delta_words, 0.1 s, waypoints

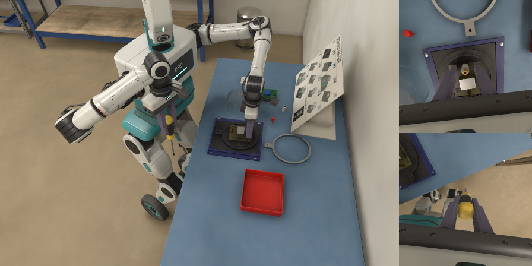R -140 768 712, 0 100 0, -67 1 -74, 29. L 169 998 891, 0 100 0, -20 0 -98, 41. Base. Camera 1057, -4 75 67, 100 5 0

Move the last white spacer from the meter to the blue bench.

R right 0 ccw 1 close 29 L up 1 tipaway 0 close 40 B500500500
